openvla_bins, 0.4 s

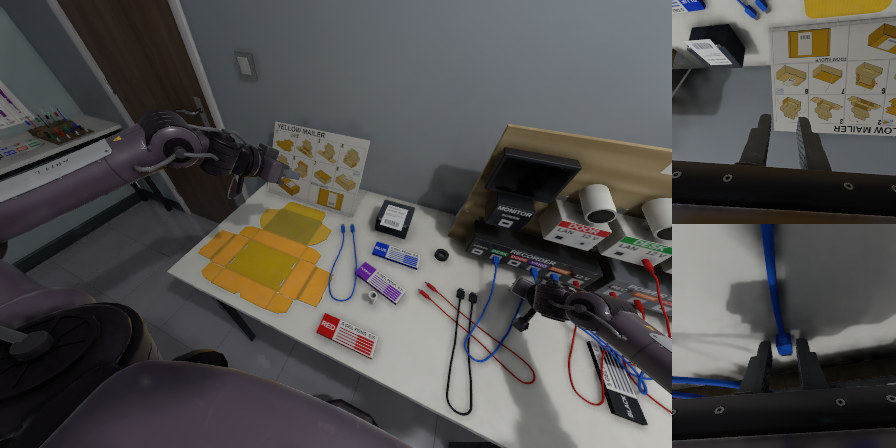R 574 207 684, 44 17 88, -74 -49 46, 24. L -120 -136 607, 50 -2 87, -78 -45 44, 25. Base. Head 24 46. Camera 658, 0 -69 -72

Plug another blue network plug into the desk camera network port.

129 128 130 128 128 128 0 128 128 128 128 128 128 58 128 128 128 128 128
